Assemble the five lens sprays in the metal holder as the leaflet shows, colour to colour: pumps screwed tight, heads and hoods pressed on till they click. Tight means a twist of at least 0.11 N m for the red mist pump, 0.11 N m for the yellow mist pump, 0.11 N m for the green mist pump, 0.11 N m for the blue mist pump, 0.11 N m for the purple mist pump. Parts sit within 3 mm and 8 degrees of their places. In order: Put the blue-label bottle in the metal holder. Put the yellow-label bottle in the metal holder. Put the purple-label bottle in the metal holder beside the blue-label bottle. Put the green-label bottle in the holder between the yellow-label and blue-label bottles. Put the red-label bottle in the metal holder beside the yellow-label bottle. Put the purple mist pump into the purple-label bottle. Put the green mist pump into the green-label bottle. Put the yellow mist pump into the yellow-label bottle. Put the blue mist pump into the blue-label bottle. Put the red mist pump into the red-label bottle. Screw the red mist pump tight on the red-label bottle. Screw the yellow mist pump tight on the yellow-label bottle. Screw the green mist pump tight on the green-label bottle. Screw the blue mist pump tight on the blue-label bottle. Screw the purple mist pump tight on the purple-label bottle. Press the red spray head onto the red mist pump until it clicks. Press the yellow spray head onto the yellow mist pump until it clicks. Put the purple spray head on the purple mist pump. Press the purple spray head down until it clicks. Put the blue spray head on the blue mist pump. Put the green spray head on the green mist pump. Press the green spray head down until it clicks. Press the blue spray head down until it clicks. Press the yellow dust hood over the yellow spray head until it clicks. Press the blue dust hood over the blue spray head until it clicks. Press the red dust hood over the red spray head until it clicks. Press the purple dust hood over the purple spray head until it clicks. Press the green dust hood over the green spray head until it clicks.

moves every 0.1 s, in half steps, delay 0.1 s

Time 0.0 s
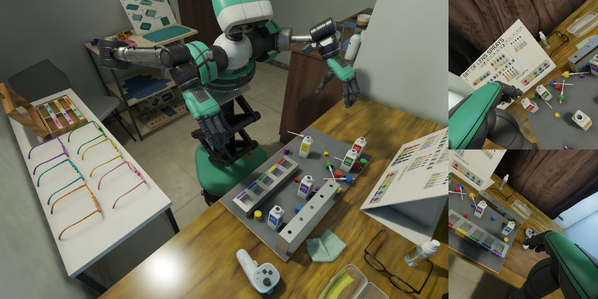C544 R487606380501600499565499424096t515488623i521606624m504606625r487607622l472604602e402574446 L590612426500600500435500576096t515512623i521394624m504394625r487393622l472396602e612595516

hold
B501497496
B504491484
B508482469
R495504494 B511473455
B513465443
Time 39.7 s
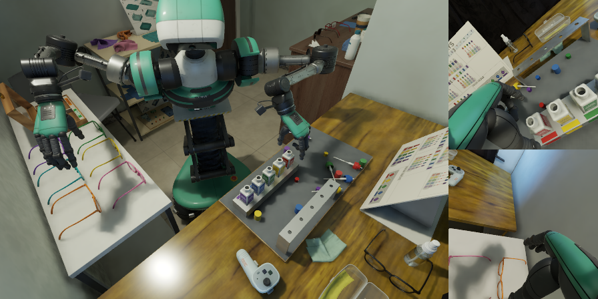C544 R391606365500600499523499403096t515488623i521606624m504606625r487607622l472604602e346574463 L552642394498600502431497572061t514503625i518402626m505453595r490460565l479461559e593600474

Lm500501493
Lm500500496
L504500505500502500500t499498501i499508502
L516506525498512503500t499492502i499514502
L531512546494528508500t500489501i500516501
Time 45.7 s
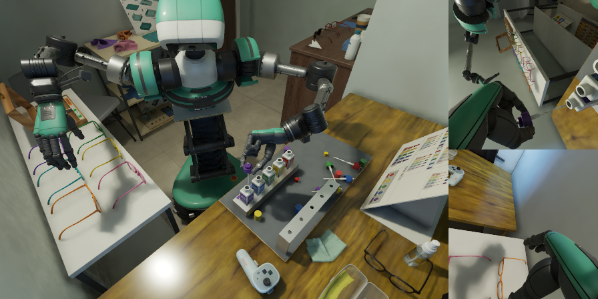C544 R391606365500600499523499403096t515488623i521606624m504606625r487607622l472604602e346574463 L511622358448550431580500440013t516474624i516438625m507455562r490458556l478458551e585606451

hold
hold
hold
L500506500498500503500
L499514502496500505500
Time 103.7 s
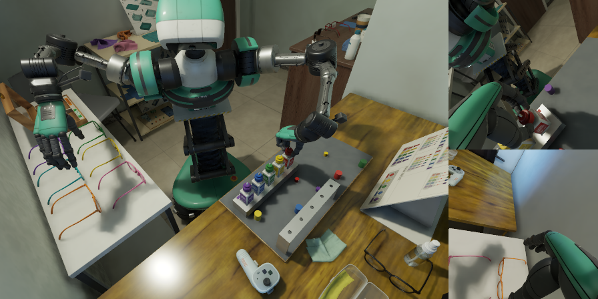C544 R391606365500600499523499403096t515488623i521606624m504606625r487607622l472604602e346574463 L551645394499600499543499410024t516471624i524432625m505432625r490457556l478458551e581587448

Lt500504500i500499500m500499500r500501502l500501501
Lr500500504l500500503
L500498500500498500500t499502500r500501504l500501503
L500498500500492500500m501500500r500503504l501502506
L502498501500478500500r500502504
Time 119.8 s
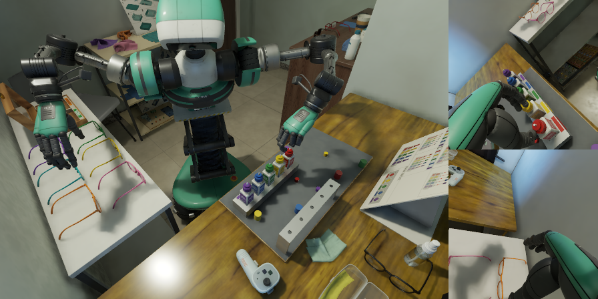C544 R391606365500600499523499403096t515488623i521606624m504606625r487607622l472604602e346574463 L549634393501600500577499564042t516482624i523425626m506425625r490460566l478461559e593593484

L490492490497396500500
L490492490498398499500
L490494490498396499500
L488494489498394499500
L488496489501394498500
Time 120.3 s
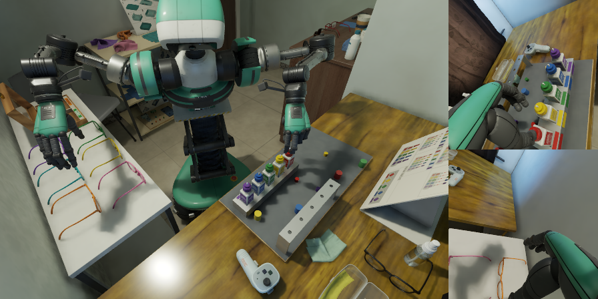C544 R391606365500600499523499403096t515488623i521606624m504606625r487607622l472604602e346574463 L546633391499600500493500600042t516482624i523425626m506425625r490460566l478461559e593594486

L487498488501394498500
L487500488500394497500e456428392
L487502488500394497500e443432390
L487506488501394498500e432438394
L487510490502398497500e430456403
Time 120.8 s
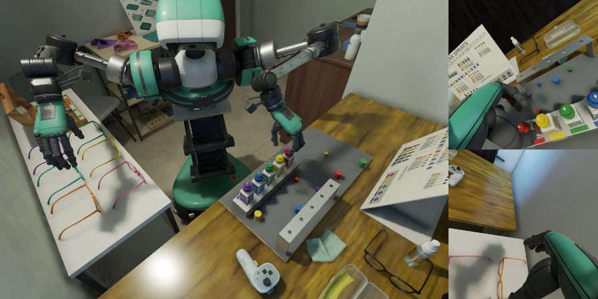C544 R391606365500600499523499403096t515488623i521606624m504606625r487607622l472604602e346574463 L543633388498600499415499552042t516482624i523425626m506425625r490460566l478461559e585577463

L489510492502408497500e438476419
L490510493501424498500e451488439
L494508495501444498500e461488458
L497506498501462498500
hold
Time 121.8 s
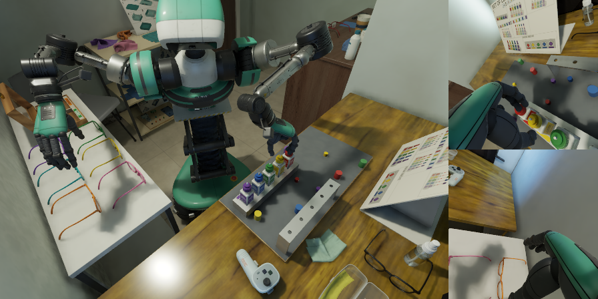C544 R391606365500600499523499403096t515488623i521606624m504606625r487607622l472604602e346574463 L540636385499600500402499481042t516482624i523425626m506425625r490460566l478461559e569570443

L500534500t500488500i500512500m500512500
L501530498t500491500i500506500m500506500
L500524500500498500500t500497500i500504500m500505500
L499518502t500498499i500504499m500503499
Lt501492498i499507498m500506498r500499498l501500499
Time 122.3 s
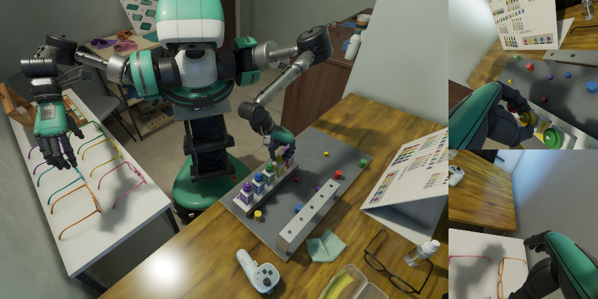C544 R391606365500600499523499403096t515488623i521606624m504606625r487607622l472604602e346574463 L540643385499600499402499480022t515472625i524436626m506435626r490460566l478461559e570573442

L500504500500508500500t501489497i499507498m500506498r500500497l501500497
L500502500500546500500t501488497r500500497e518496523
L500502503500586500500t501487496r500500497l500500498
L500500503499608502500t501486497i499508498m499506498l500499498e553502572
L500500503499614502500t501486496m499507497r500499498
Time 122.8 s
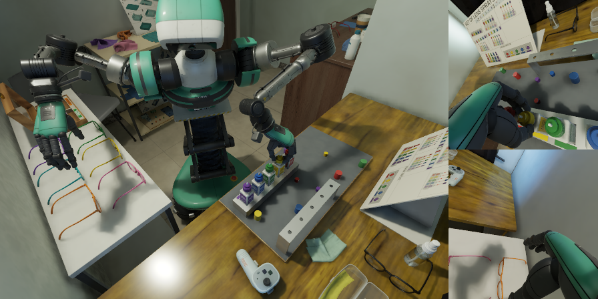C544 R391606365500600499523499403096t515488623i521606624m504606625r487607622l472604602e346574463 L540644385499600500402499520020t516471624i524437626m507436625r490460562l479461556e574574446

L499502504500614500500t501484496i498509497m500508497r500499498l500499498e567548590
L499502504500614500500t501483495i498510497m500508497r500499498l500499498
L500502503497614500500t501482495r500499498l500499498
L503502502497612500500r500499497l500499498
L503502502497608500500t501483495
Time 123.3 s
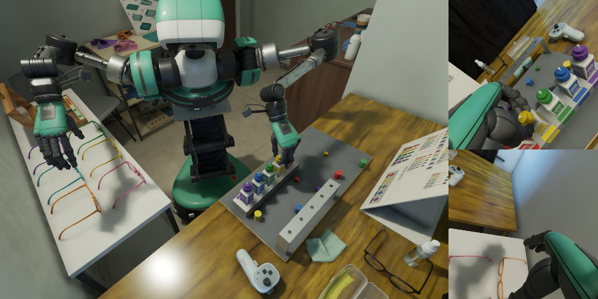C544 R391606365500600499523499403096t515488623i521606624m504606625r487607622l472604602e346574463 L540644385499600501466499594019t516471624i524437626m506437625r490458559l478459553e589585469

L502502501499602502500t500484495r500499498l500500498
L502502501499598502500t500485495i499509497
L503502500499596502500m500507497
L503502500499596502500t500485496
L503502500499598502500t501483495i498509497
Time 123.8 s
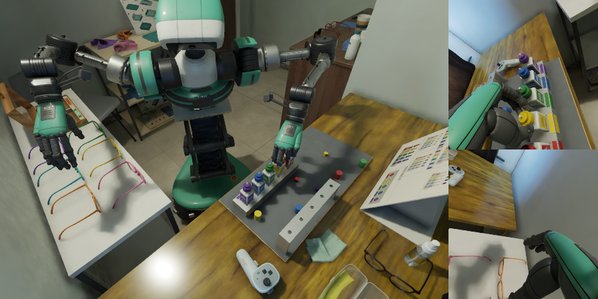C544 R391606365500600499523499403096t515488623i521606624m504606625r487607622l472604602e346574463 L541644386500600500552500585019t515471624i524438625m506437625r490457556l478458551e593594480

L503502500499602502500t501482494i498510497m500508497
L501502498500608500500
L501502498500612500500t501481494
L501502498499614502500
L501502498500614503500
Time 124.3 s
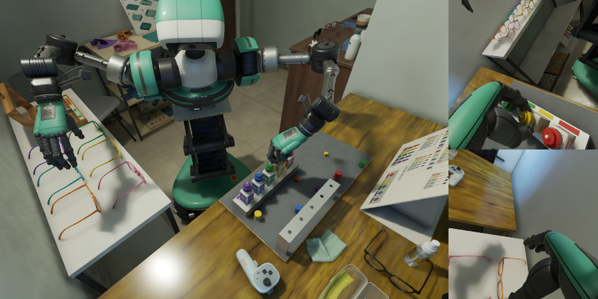C544 R391606365500600499523499403096t515488623i521606624m504606625r487607622l472604602e346574463 L541644385500600499600500508019t515471624i524438626m506437625r490457556l478458551e590594466

L500502497500614500500e452492404
L498502499500614500500
L498502499501614498500e443486420
L498502499501604498500
L501500498501564498500
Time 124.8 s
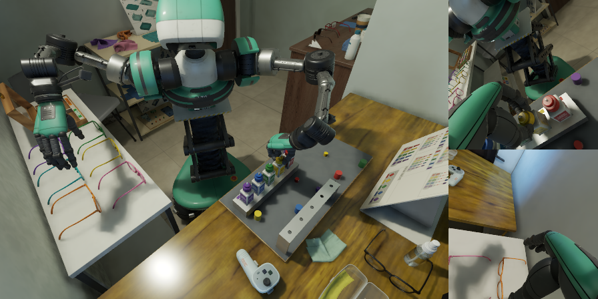C544 R391606365500600499523499403096t515488623i521606624m504606625r487607622l472604602e346574463 L541644385499600499560500420019t515471624i524438626m506437625r490457556l478458551e579593443

L501500498500524500500
Lt501482495
hold
Lt501488497i498507498m500506498
Lt500496499i500502499m500502499
Lt500501500i500499500m500499500
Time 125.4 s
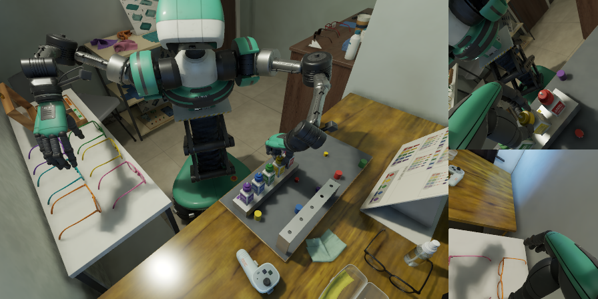C544 R391606365500600499523499403096t515488623i521606624m504606625r487607622l472604602e346574463 L541644385498600499544500410019t515471624i524437626m507436625r490457556l478458551e575592439

Lt500501500i500499500m500499500
Lt500502500i500498500m500498500
Lt500502500i500498500m500498500
Lt500505500i500493500m500495500r500501502l500501501
Lt500503500i499495500l500501504
Lr500502506l500501503
Lr500501504l501501505
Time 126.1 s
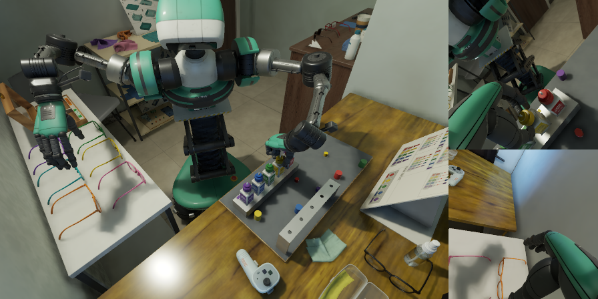C544 R391606365500600499523499403096t515488623i521606624m504606625r487607622l472604602e346574463 L541645385499600499544500410031t515477624i524430626m507431625r490458558l478459552e575592438

Ll501500503
L499500502500492500500r500500502l500500503
L499500502501476498500r500500502l500500502e509496512
L502500501501438498500r500500502
L502498501500400500500r500500502e546502559
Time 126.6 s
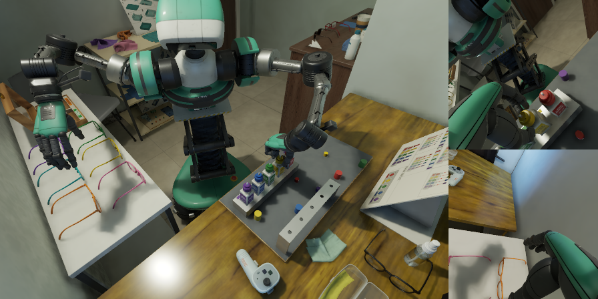C544 R391606365500600499523499403096t515488623i521606624m504606625r487607622l472604602e346574463 L541645385499600499550500414032t515477624i524430626m507430625r490459563l478460558e576592439

L503498502499382502500r500500502l501500501
L502498504499380502500e555502596
L502500504500380500500l500501501
L499498502499380502500
L499496502499380502500e533504600
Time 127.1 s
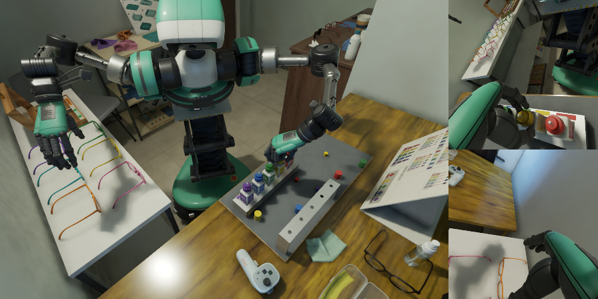C544 R391606365500600499523499403096t515488623i521606624m504606625r487607622l472604602e346574463 L541645385501600500600499494032t515477624i524430626m507430625r490459566l479460559e588593459

L500496503499384502500
L499496502497394500500
L497500500497402500500
L497498500497406500500
L497498500497408500500
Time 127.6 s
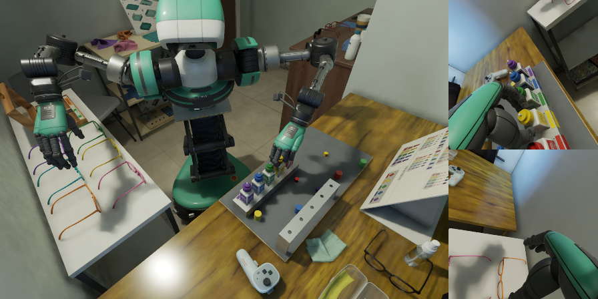C544 R391606365500600499523499403096t515488623i521606624m504606625r487607622l472604602e346574463 L541645386500600501559499580032t515477624i524430626m507430625r490459566l478461560e593595479

L497498500500408500500
L498498499500402500500
L500498497498394499500e489482437
L500498497500388497500
L497500498501384498500e463462392
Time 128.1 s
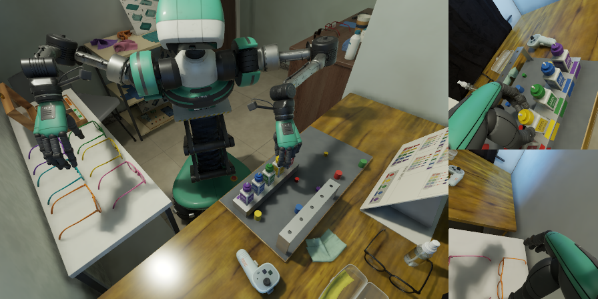C544 R391606365500600499523499403096t515488623i521606624m504606625r487607622l472604602e346574463 L541645386498600500476499597032t515477624i524430626m507430625r490459566l478461560e592592475

L497498498501380498500e446450385
L498498499501380498500e439456392
L500498497502380497500e433466400
L498500499504380498500e422450414
L500498500502410497500e436450445
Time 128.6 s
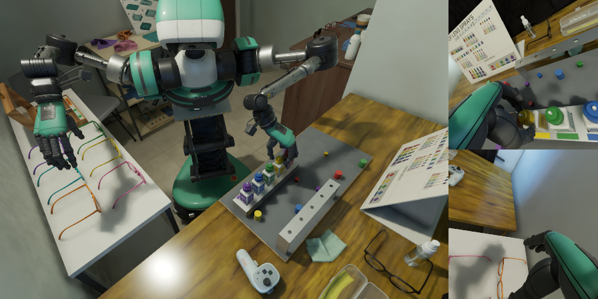C544 R391606365500600499523499403096t515488623i521606624m504606625r487607622l472604602e346574463 L540645385497600499404498527032t515477624i524430626m507430625r490459566l478461560e580583449

L500496500501456498500
L502498501501488498500
hold
Li500501500m500501500
L500498500500496500500t500495500i500506500m500505500
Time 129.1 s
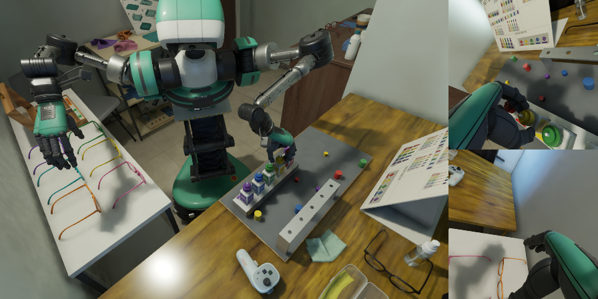C544 R391606365500600499523499403096t515488623i521606624m504606625r487607622l472604602e346574463 L540645385499600499401499486032t515477624i524430626m507430625r490459566l478461560e572577441

L500498500500492500500
L500498500500492500500i500506500m500505500
Lt500496500i500504500m500505500
L500500500500526500500t500494499i500504499m500503499e508492513
L500500500500570500500t501484495i499508497m499506497r500500498l501499498
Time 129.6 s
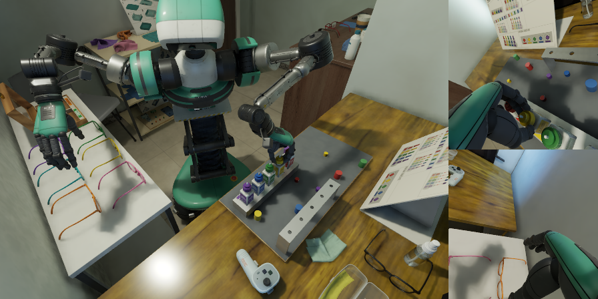C544 R391606365500600499523499403096t515488623i521606624m504606625r487607622l472604602e346574463 L541645385499600500402499481022t515473625i524436626m507436626r490459566l478461560e571577441

L500498503500602500500t502477492i498512496m499509496r500500497
L500498503500612500500t502479493i498511496l501499497e557508580
L500500503500612500500t501478493i498513496m500510496r500500497
L500500503500612500500t502477491i498514495r500500497l500500498
L500500503499612502500r500500497l500500498e553550602
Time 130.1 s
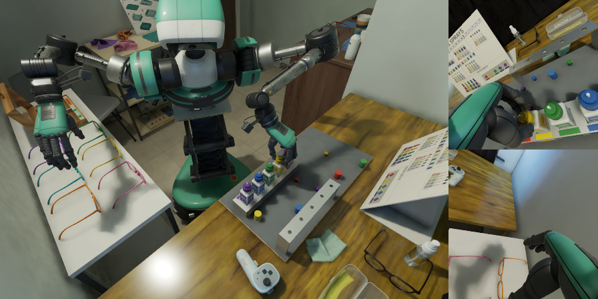C544 R391606365500600499523499403096t515488623i521606624m504606625r487607622l472604602e346574463 L541645385499600501420499560019t516470624i524436625m506437625r490459562l479460557e583578457

L500500503499612502500t501478492i498513496r500500497l500500498e546564599
L502500501499610502500t501479493i498512496m500509496l500499498
L504500501499604502500t501480493r500499497l500499498
L503498500499598502500t501481493i498511496m499508496l500499498
L503498500499596502500t501481494m499508497l500499498
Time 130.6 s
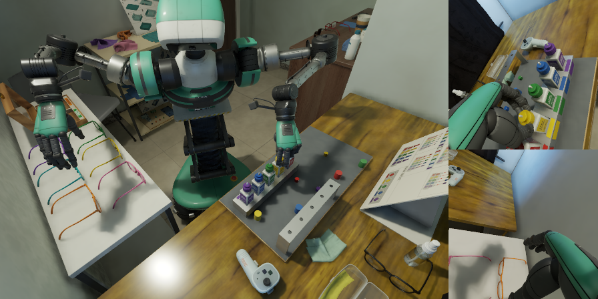C544 R391606365500600499523499403096t515488623i521606624m504606625r487607622l472604602e346574463 L541645386501600501506499600019t515470624i524437625m507437625r490459558l479459553e593592478

L503498500499594502500r499499499
L503500500500596503500t502480493m500508497
L501500498500600503500
L501500498500604503500
L501500498502610501500t501478492i498512496m500509496r500499499
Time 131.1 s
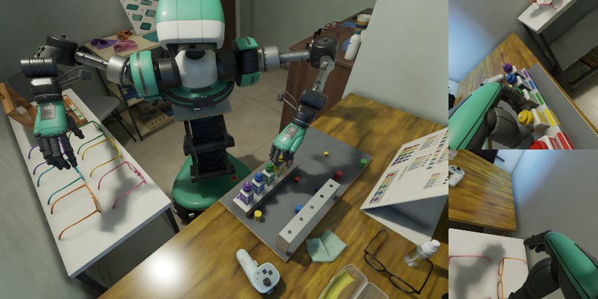C544 R391606365500600499523499403096t515488623i521606624m504606625r487607622l472604602e346574463 L541645385501600500580499560019t516470624i524437625m506437625r490458556l478458551e593595475

L500500497502612501500
L498500499502612501500e463494402
L498498499502612501500
L498498499503612500500e446488405
L498500499503612500500e442484414
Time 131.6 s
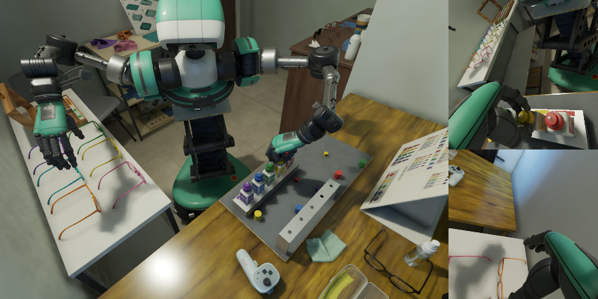C544 R391606365500600499523499403096t515488623i521606624m504606625r487607622l472604602e346574463 L541645385500600498594500465019t515470624i524437625m506437624r490457556l478458551e585594453

L498498499501612498500
L498498499501582498500
L498498499501538498500
hold
hold
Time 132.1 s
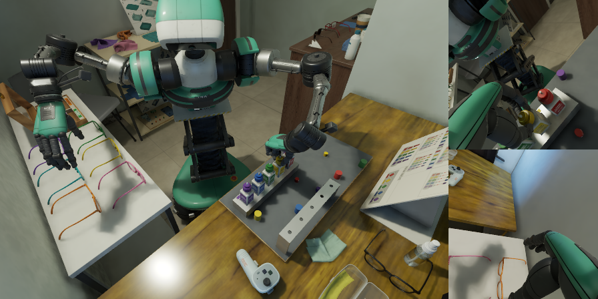C544 R391606365500600499523499403096t515488623i521606624m504606625r487607622l472604602e346574463 L541645385499600499543500410019t515470624i524437625m506437625r490457556l478458551e575592438

Lt502481494m500508497
Lt501491498i499505499m500504499
Lt500501500i500499500m500499500
Li500499500
Lt500501500i500498500m500498500
Lt500501500i500498500m500498500
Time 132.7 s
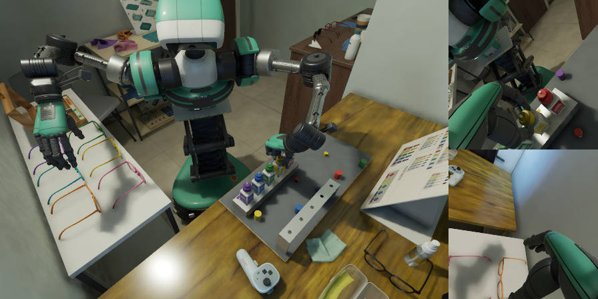C544 R391606365500600499523499403096t515488623i521606624m504606625r487607622l472604602e346574463 L541645385499600499543500410023t515472624i524434625m506435625r490457556l478458551e574592438

Lt500503500i500496500m500496500
Lt500503500
Lt500503500r500501502l500501501
Lm500499500r500502506l501502505
Lr500500505l500501503
L500500500500494500500r500501503l501501505
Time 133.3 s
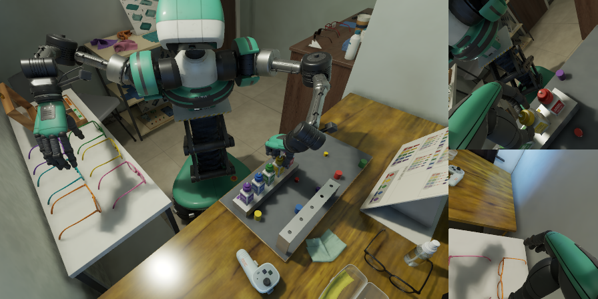C544 R391606365500600499523499403096t515488623i521606624m504606625r487607622l472604602e346574463 L541645385499600499543500410030t515476624i524431625m506431625r490459558l478459553e574592438

L500500500500486500500i499499500m500499500r500500502l500501504e504494505
L502500501500454500500r500500502l501501503
L502500504498412499500r500500502l500500502e542500551
L502500504500386500500r500500502
L502498504500380500500r500500502e556502589
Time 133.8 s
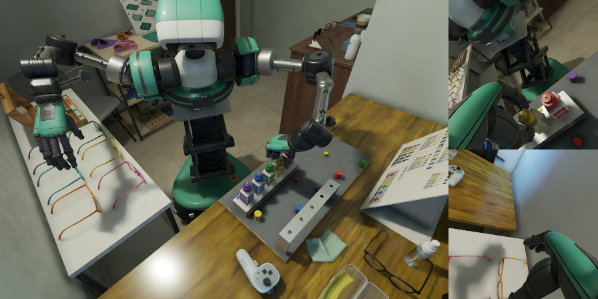C544 R391606365500600499523499403096t515488623i521606624m504606625r487607622l472604602e346574463 L541645385500600499570499429032t515476624i523430625m506430625r490459563l479461559e579592443

L502498501499380502500
L502498501499380502500r500501501
L500496503499380502500r500501501e536504602
L499498504497382500500
L498496503497390500500
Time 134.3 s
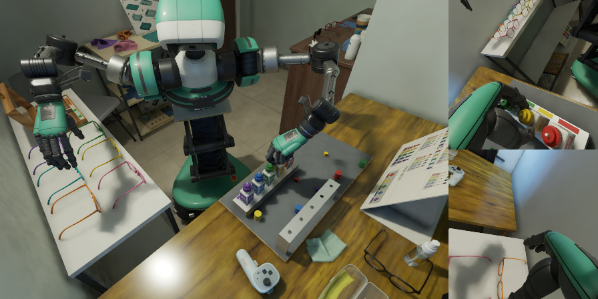C544 R391606365500600499523499403096t515488623i521606624m504606625r487607622l472604602e346574463 L541645385501600501596499528032t515476624i523430625m506430625r490460566l478460559e591593467

L496500502497400500500
L498498499497406500500
L498500499497408500500
L497498500497408500500
L497498500500402500500
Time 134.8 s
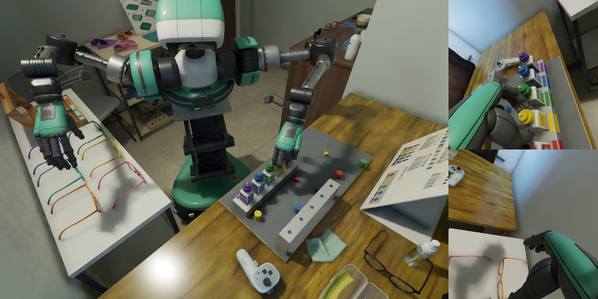C544 R391606365500600499523499403096t515488623i521606624m504606625r487607622l472604602e346573463 L541645385500600501537499593032t515476624i523430625m506430625r490460566l478460559e593595481

L497498500501394498500e492482444
L498500499501388498500
L500500497500384497500e465458399
L500498497500380497500
L498496499502378497500e439454387
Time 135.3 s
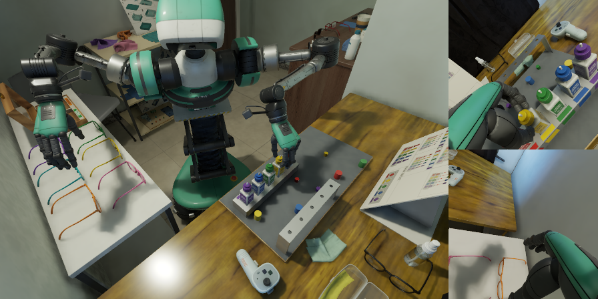C544 R391606365500600499523499403096t515488623i521606624m504606625r487607622l472604602e346574463 L541646386498600501445498583032t515476624i523430625m506430625r490460566l478460559e590589466

L498498499502380497500
L498498499502380497500e429460412
L500500500501398498500e433456435
L500496500501442498500
L499498502503480500500
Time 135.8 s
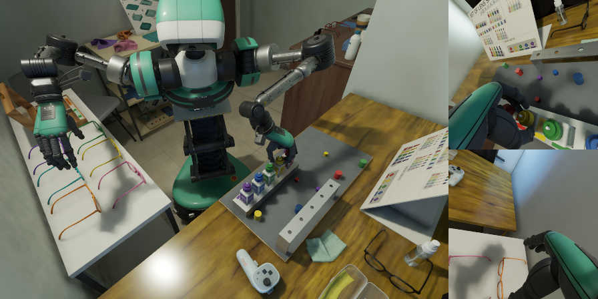C544 R391606365500600499523499403096t515488623i521606624m504606625r487607622l472604602e346574463 L541646385498600499400498495032t515476624i523430625m506430625r490460566l478460559e574579443

L500500503
hold
hold
L500498500500496500500i500502500m500501500
L500498500498490499500t500496500i500505500m500504500e494496495
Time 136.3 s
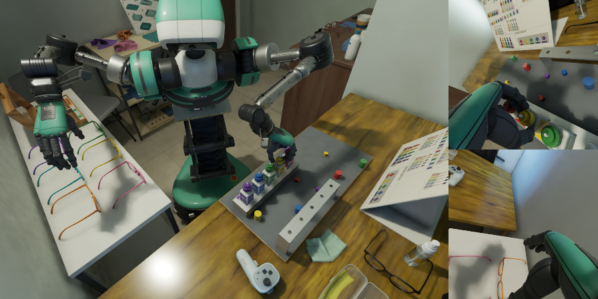C544 R391606365500600499523499403096t515488623i521606624m504606625r487607622l472604602e346574463 L540645385499600500401499486032t515476624i523430625m506430625r490460566l478460559e572578441

hold
L500500500501506498500i500505500m500504500
L500500500500548500500t500497500i500505500m500504500
L499500502500590500500i500501500m500504501e542496554
L500498503500614500500t501489497i499506498m500505498r500500499l501500499
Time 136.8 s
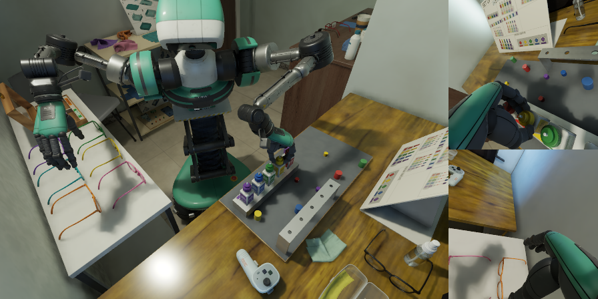C544 R391606365500600499523499403096t515488623i521606624m504606625r487607622l472604602e346574463 L540645385499600500400499495023t515473624i524435626m506435625r490460566l478460559e573578442

L500498503500620500500t502475491i498512495m500510495r500500497l501500497e562516591
L500500503500620500500t503468487i498517494m499514493
L499500502499618502500i498516494m499513494r500500497l501500497e559544609
L500500503499614502500t502469487i498518494m499515494r500500497
L502500501499612502500t502472488i497517494m500514494l500500498
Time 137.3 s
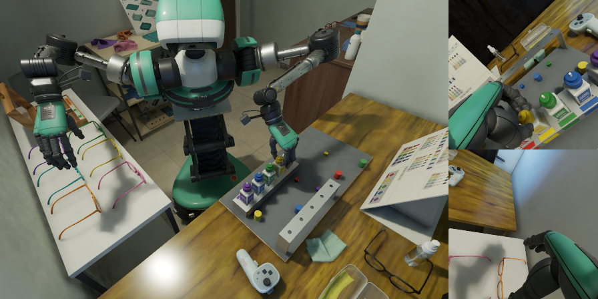C544 R391606365500600499523499403096t515488623i521606624m504606625r487607622l472604602e346574463 L541646385500600501446499584018t516469623i524436625m505437625r490460563l479460556e588583465

L502500501499604502500t502473490i497516495m500512495r500500497l500500498
L503500500499596502500t501476491i497514495m500511495l500500498
L503500500499592502500t501478492i498513496m500510496r500499497l500499498
L503498500499592502500t501480493i499512496m501509496l500499498
L503498500499592502500t500481494m501508497
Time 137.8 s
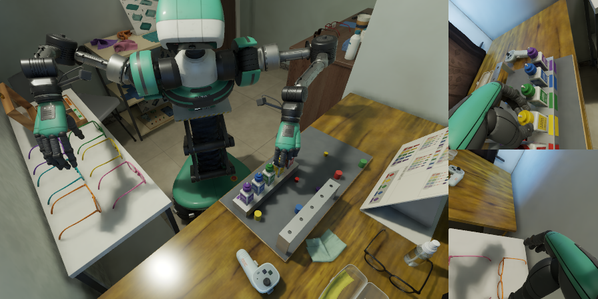C544 R391606365500600499523499403096t515488623i521606624m504606625r487607622l472604602e346574463 L541646385501600501534499594018t516470624i523436625m505437625r490460558l479460553e593593480

L503500500502596501500i499511497r500499499l500499499
L501500498502602501500t500481494l500499499
L500500497502610501500t501482494i498510497r499499499
L500500497503616502500r499499499
L500500497503618502500r499498499e464496401
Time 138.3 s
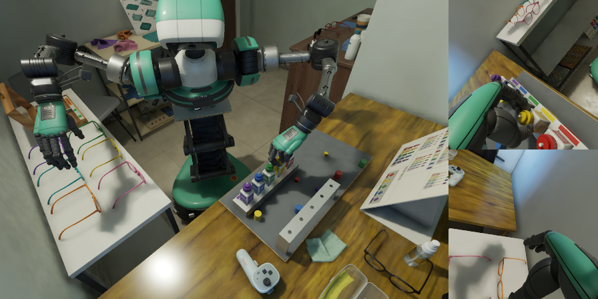C544 R391606365500600499523499403096t515488623i521606624m504606625r487607622l472604602e346574463 L541645385502600499595499532019t515470624i524437625m506436625r490459557l478458551e591594469

L498500499502620501500
L498498499502608501500e451492409
L498498499503580500500
L500498500503558500500
L500498500501548498500
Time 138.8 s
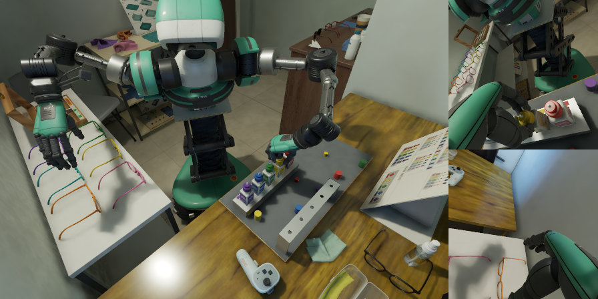C544 R391606365500600499523499403096t515488623i521606624m504606625r487607622l472604602e346574463 L541646385499600498581500442019t517470624i524436625m506437625r489457556l478458551e581593447

L500498500501548498500t498481494i498512497
L500500500501548498500
L500500500501538498500e481496478
L500500500500520500500t495482494i498513496m500507497
Lt493483494
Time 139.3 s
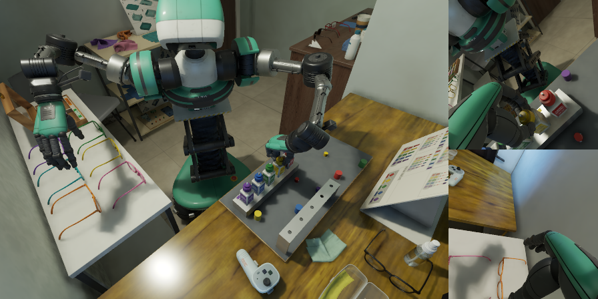C544 R391606365500600499523499403096t515488623i521606624m504606625r487607622l472604602e346574463 L541646385499600499551500414019t520470624i524435626m506437625r489457556l478458551e576593439

hold
Lt492485495i498512496m500506498
Lt496491498i499506498m500503499
L500498500t500499500i500501500m500501500
Lt501501500i500499500m500499500
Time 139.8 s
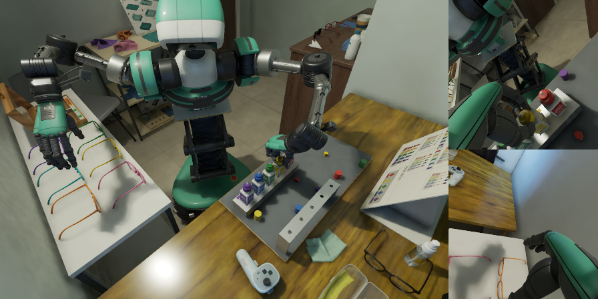C544 R391606365500600499523499403096t515488623i521606624m504606625r487607622l472604602e346574463 L541646385499600499549500413019t519470624i524435626m505437625r489457556l478458551e575593439

Lt500501500i500499500m500498500
Lt499502500i500498500m500497500
Lt499502500i500498500m500497500
Lt497508500i500492500m501492500r500501502l500501501
Lt497509500i500492499m501491500r500502506l500501503
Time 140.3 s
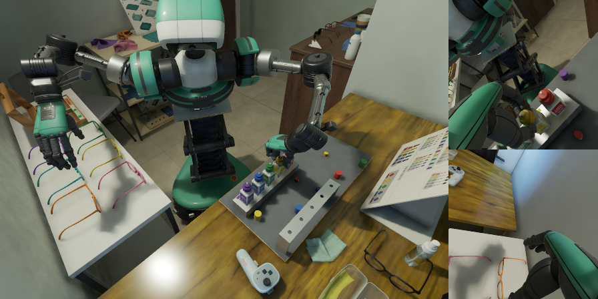C544 R391606365500600499523499403096t515488623i521606624m504606625r487607622l472604602e346574463 L541645385499600499549500413026t520473624i524432626m505433625r489457556l478458551e575593439

Lt496507500r500501504l501503504
Lr501503504l501501505
Lr501502504
Ll500500503
Lr500500502
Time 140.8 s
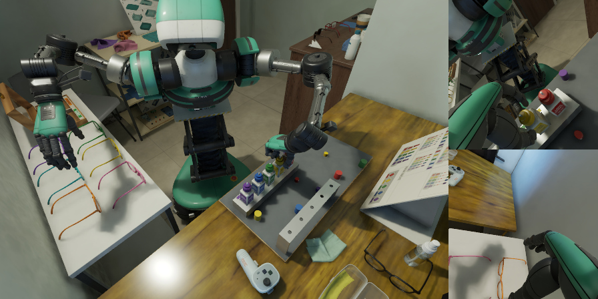C544 R391606365500600499523499403096t515488623i521606624m504606625r487607622l472604602e346574463 L541645385499600499549500413042t516481624i524424625m506425625r491461563l479460557e575593439

Lr500500502l500500502
L500496500500490500500r500499501
L500490500500468500500r499499501
L500480500500442500500e525492534
L499472502500418500500r500500501e536486552
L499466502500402500500e545490571
